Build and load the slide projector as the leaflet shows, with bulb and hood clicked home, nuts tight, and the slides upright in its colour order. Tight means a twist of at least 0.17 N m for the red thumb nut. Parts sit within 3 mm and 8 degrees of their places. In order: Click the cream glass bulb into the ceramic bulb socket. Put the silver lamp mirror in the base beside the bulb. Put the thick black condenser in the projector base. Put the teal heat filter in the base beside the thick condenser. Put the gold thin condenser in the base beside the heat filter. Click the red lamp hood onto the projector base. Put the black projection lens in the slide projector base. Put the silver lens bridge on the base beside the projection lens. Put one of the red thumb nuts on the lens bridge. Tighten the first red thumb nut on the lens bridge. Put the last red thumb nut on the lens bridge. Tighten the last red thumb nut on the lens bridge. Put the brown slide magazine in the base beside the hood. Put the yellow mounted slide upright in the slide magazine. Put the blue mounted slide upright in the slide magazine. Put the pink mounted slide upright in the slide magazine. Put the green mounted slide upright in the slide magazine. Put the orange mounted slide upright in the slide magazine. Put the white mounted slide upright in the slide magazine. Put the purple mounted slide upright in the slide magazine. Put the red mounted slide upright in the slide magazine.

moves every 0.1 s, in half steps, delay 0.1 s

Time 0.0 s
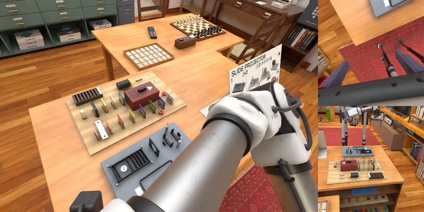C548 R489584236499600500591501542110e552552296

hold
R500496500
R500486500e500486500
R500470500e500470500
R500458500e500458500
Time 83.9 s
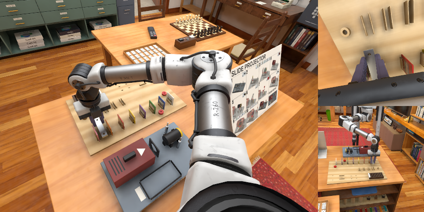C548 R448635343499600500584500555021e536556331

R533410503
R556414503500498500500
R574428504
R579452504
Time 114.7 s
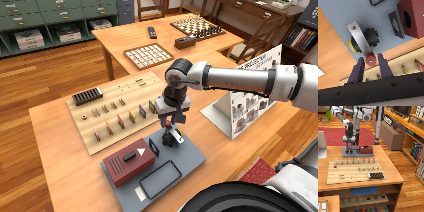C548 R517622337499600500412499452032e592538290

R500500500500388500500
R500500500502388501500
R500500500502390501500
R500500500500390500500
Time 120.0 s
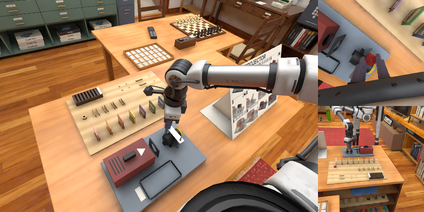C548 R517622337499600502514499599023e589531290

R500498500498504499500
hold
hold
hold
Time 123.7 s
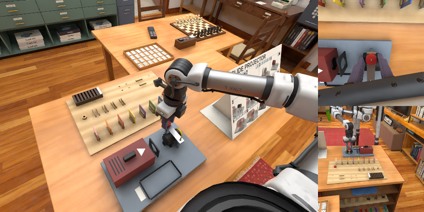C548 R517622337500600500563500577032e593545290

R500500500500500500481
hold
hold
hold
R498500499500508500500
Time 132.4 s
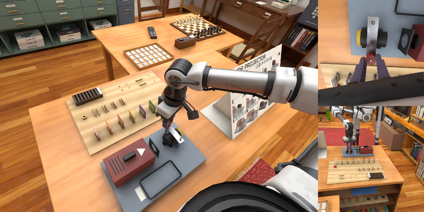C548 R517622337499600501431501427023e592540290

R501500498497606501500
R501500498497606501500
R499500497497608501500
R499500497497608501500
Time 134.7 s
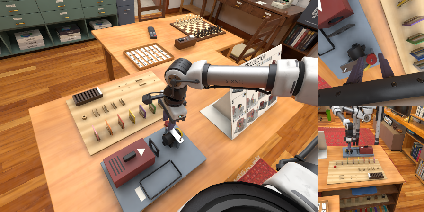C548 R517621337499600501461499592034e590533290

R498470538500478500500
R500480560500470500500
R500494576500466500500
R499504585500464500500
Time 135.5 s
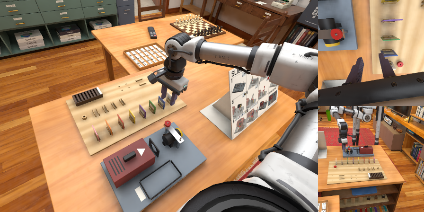C548 R517615363499600500425500566037e582538303

R500510588503462499500
R499512585502462501500
R501514582502464501500
R499518573503466499500
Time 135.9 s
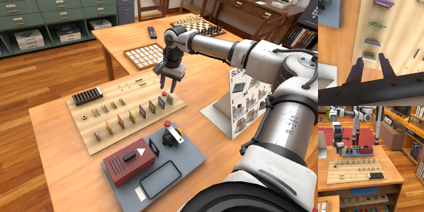C548 R517617382499600499409499542037e573544312

R499524562501470498500
R500530544501476498500
R501534526503482499500
R500530512503490499500
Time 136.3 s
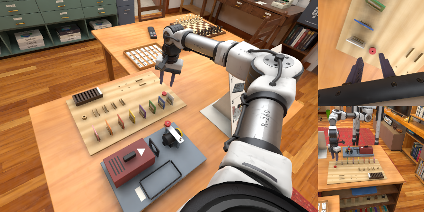C548 R517622395500600499402500521037e564550319

R501524503502496501500
R500514500
R500504500
hold
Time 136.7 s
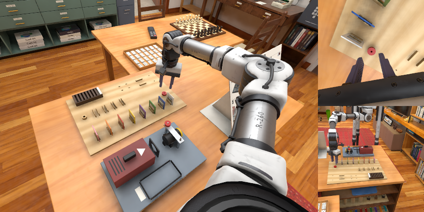C548 R517628397499600500401499516037e563553320

hold
R500504500500496500500
R498510499500492500500
R498524499500490500500
R497538501500490500500
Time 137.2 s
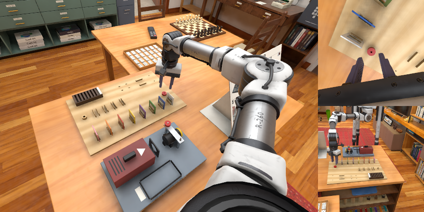C548 R517629397499600500401499513037e563554320

R497546501
R498544499
R501534498
R502522501
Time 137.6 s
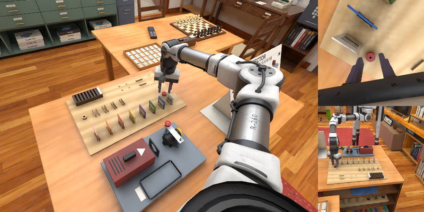C548 R516638397499600500400499509037e562559321

R500510500
hold
R500500500
R502500501500500500481
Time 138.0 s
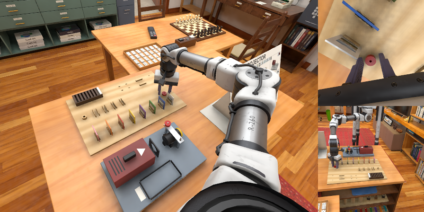C548 R516641397499600500400499509037e562560321

R500500500
hold
hold
hold
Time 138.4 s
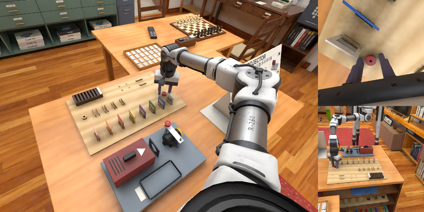C548 R516641397499600500400499509030e562560321

hold
hold
R500500500500500500492
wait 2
R500486500500498500500
R500470500500494500500
R501454498500486500500
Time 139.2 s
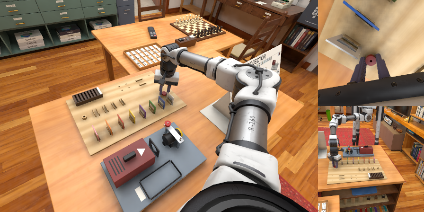C548 R516640397499600500400499508024e562560321

R501444494500478500500
R500434484500470500500
R497426473500466500500
R495428458500464500500
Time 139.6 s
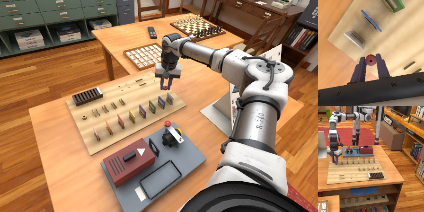C548 R516628395500600501400500493024e565553319

R494436443498462499500
R493454429498462499500
R492468419497462501500e547482460
R498482413499462502500
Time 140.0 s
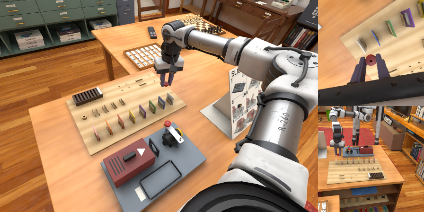C548 R515614383500600501406501465024e572544313

R502490413499462502500
R509494413497462501500
R514494413497462501500
R518494413499462502500
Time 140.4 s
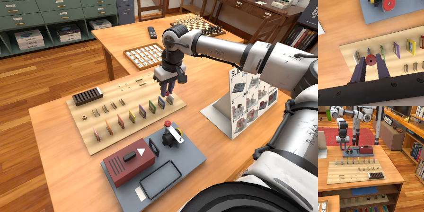C548 R515611364500600501420500440024e582541303

R521494413500462500500
R523494414498462499500
R524496415497462501500
R528496417499462502500
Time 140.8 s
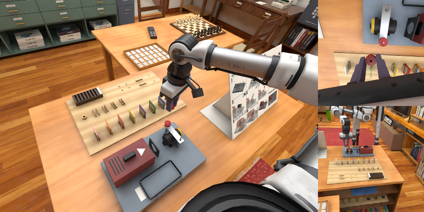C548 R520610345500600501441501419024e592539291

R529498419499464502500
R526504427500468500500
R524514440498472499500
R515522458498476499500
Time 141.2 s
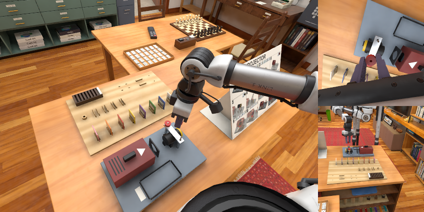C548 R526610328499600501465501406024e600539275

R508528475499480502500e512524479
R504530489e508524491
R502526497500496500500e502516501
R500514500
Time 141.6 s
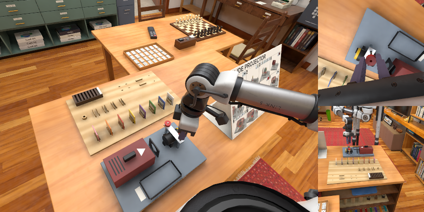C548 R528615322499600500478500402024e602543270

hold
hold
hold
R503504499
R503508499
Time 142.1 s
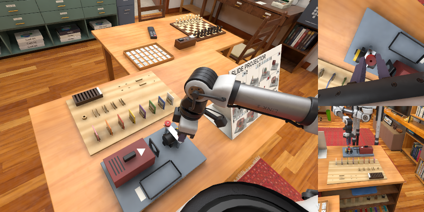C548 R528617322499600501479501402024e602544270

R501508498
R500508500
R500510500
R500510500
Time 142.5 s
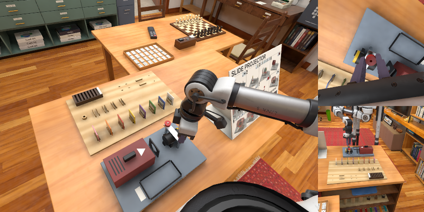C548 R529619322499600501479501402024e603545270

R500510500
R500510500
R500510500
R500508500
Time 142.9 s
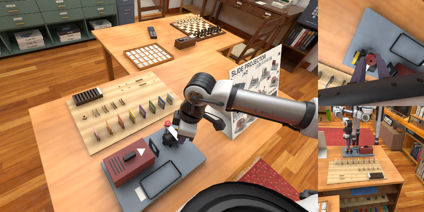C548 R529621322499600501479500402024e603546271

hold
R500500500
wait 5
R500500500500544500490
R500500500498590499500
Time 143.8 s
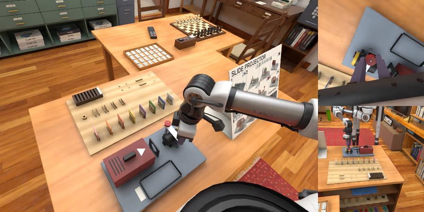C548 R529622322499600501479501402024e603546271

R500500500498606499500
R500500500500606500500
R500500500500606500500
R500500500499606502500
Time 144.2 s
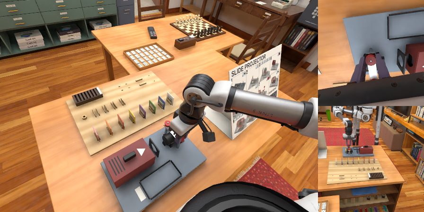C548 R529622322500600501419500441024e602546271

R500500500499606502500e502506497
R500500500499606502500
R500500500499606502500
R500500500499606502500
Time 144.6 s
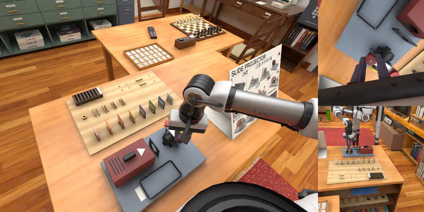C548 R529622322500600501401500517024e602546271

R500500500499606502500
R500500500499606502500e501506498
R500500500499608502500
R500500500499608502500
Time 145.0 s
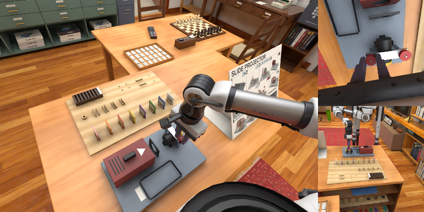C548 R529622322500600501443499582024e602546271

R500500500499606502500
R500500500498600499514
R500500500498564499508
R500500500500524500500
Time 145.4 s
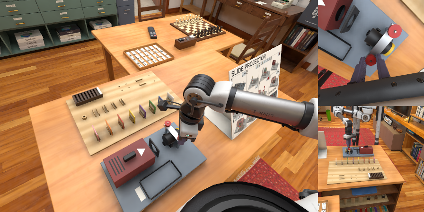C548 R529622322500600501518499598024e602545271

hold
hold
hold
hold
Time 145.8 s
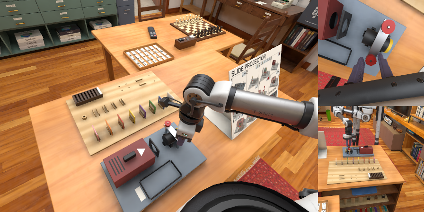C548 R529622322500600501528499596032e602545271

R500500500500454500500e500504500
R500500500500408500500
R500500500500390500500
R500498500500388500500e500502500
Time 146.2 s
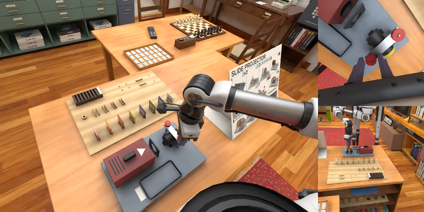C548 R529622322500600501485499599032e602546271

R500500500500388500500
R500500500502390501500
R500500500502390501500
R500500500500388500500
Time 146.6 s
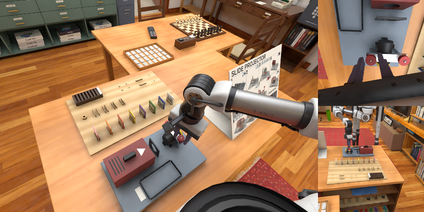C548 R529622322499600501416499555032e603546271

R500500500501388498500
R500500500503388499500e501506498
R500500500500390500500
R500500500500390500500
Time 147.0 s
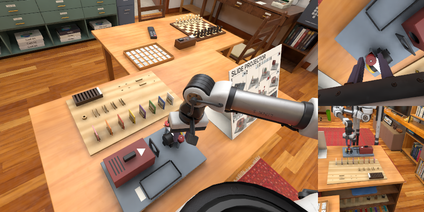C548 R529622322500600501403500474032e602546271

R500500500500388500500
R501500498500388500500
R500500500500390500500
R500500500500390500500e504506498
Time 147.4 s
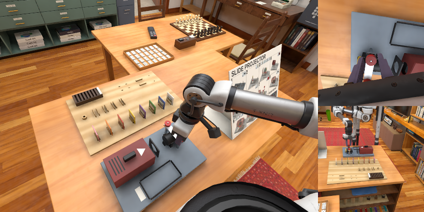C548 R529622322500600500454500411032e602546271

R500500500500388500500
R500500500500388500500
R500500500500390500500
R500500500500390500500
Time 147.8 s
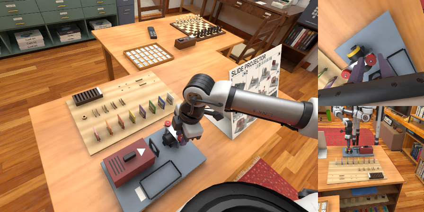C548 R529622322500600500535500406032e602546271

R500500500500388500500
R500500500500388500500e504506498
R500500500502390501500
R500500500500390500500
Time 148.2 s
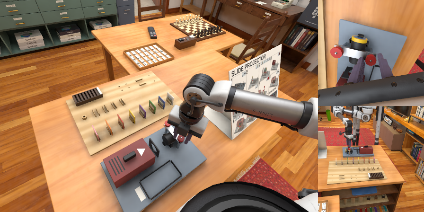C548 R529622322500600501593500463032e602546271

R500500500500388500500
R500500500500388500500
R500500500500390500500
R500500500500396500500e499502502
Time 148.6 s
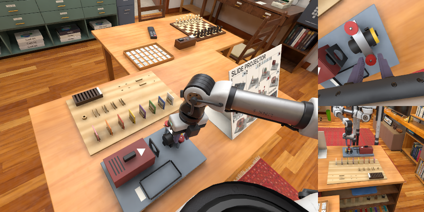C548 R529622322500600500590500544032e602546271

R500500500500434500500
hold
hold
R500500500500500500481
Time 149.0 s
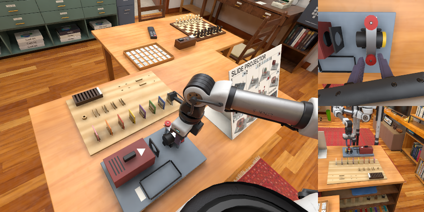C548 R529622322500600500566500575032e602546271

hold
hold
hold
hold
hold
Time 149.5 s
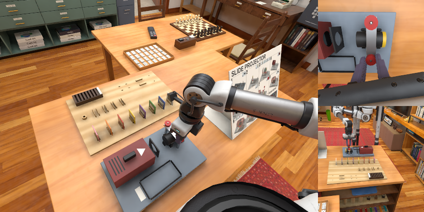C548 R529622322500600500565500576022e602546271

R500500500500508500500
R500500500500546500500
R500500500500588500500
R500500500500608500500e500504500
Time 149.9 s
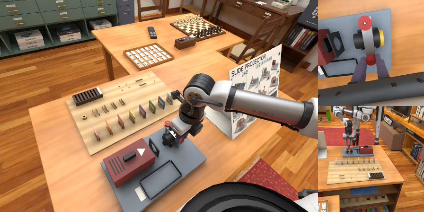C548 R529622322500600500581500558022e602546271

R500500500500610500500
R500500500500610500500
R500500500500612500500
R500500500500612500500
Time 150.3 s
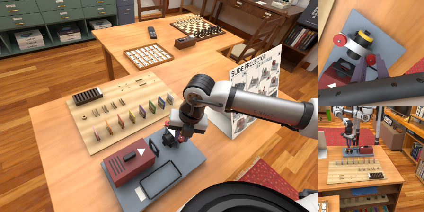C548 R529622322500600501598500479022e603546271

R500500500498610499500
R500500500499610502500e497506501
R500500500499612502500
R500500500500612500500
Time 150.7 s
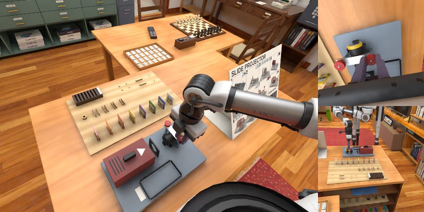C548 R529622322500600501550501414022e603546271

R500500500500610500500
R500500500499610502500
R500500500499612502500e501506498
R500500500497612501500
